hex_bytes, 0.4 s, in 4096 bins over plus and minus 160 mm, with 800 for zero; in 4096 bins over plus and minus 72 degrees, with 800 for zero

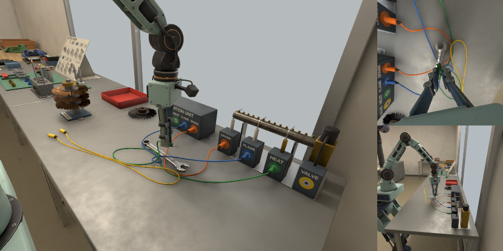R -52 312 522, 0 100 -1, -28 -1 -96, 10. Base. Camera 390, 2 45 89, 100 -5 0

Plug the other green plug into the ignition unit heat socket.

5B23938148067FE3AEFFF800800800
